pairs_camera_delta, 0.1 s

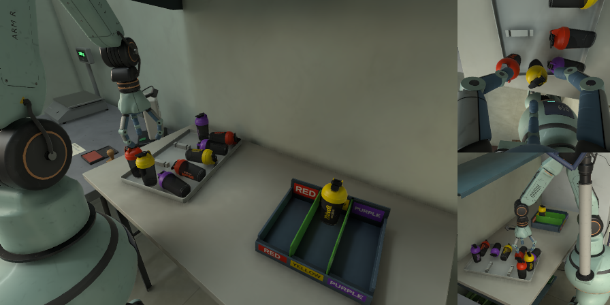R -273 -50 789, 7 86 51, 53 40 -75, 76, tips 0 -46 146, 40 23 146, -40 23 146. Base. Camera 516, -5 -86 -51

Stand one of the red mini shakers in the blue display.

position x=-44 y=-4 z=+22 rotation rx=-0.3 ry=-5.1 rz=-2.2 grip=+1 thumb thumb_x=+0 thumb_y=+0 thumb_z=+0 index index_x=+0 index_y=+0 index_z=+0 middle middle_x=+0 middle_y=+0 middle_z=+0 | base forward=+0 left=+0 turn_left=+0.0
